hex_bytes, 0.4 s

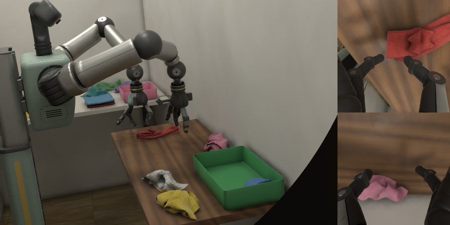R -3 581 1821, -1 100 1, -36 -1 93, 79, tips 0 -49 145, 23 101 131, 0 48 147, -23 101 131. L -189 612 2022, -1 100 0, 98 1 -18, 35, tips 0 28 145, 23 -101 130, 0 -26 147, -23 -99 133. Base. Camera 686, -3 27 96, 100 9 0

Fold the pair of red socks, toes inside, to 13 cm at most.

8008008008008008005D58008008008008008008008008008008008007F67E48117DE80A806B77800800800800800800800800800800800800800800800
